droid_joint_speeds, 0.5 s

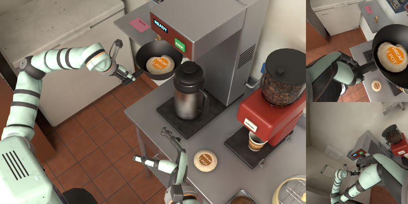R joints 71 80 -2 108 -74 73 -95, 304 -170 1676, -21 98 2, 95 20 -25, 81, tips 13 -10 103, 18 89 104, 3 90 105. L joints 91 70 -54 104 -130 119 -55, 492 205 1415, 54 -56 -63, 1 -74 67, 14, tips 11 -30 104, 17 -58 105, 3 -54 105. Torso joints 446. Camera 134 -454 2291, 32 49 -81, 77 -63 -7

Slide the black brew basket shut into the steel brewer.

[0.00, 0.01, 0.01, 0.01, 0.00, 0.00, 0.01, 0.00, 0.000, 0.000, 0.000, 0.000, 0.000, 0.000, 0.000, 0.000, 0.000, 0.15, -0.43, -0.22, -0.94, -0.06, -0.22, -0.39, 1.00, 0.001, -0.017, -0.009, 0.001, 0.015, -0.005, 0.001, 0.006, -0.003, 0.000]
